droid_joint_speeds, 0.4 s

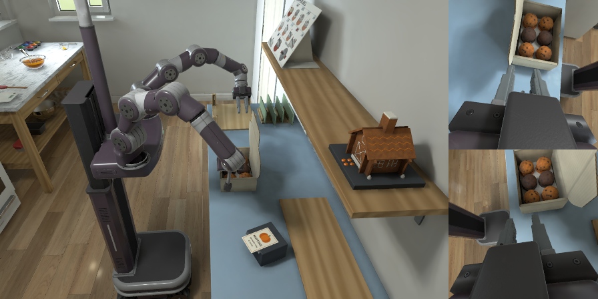R joints 28 23 35 79 -139 -75 39, 436 -231 243, -1 72 -69, 100 1 -1, 29. L joints 22 54 5 64 -137 -81 51, 555 226 245, 0 -72 -70, -100 1 -1, 29. Torso joints 810. Base. Camera 347 -1178 997, 6 81 -58, 100 -8 0

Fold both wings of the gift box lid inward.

[-0.26, 0.81, -0.40, -0.81, 0.08, -0.15, 0.41, 0.69, -0.08, 0.26, -0.07, -0.27, 0.02, -0.02, 0.11, 0.69, 0.000, 0.000, 0.000, 0.000]
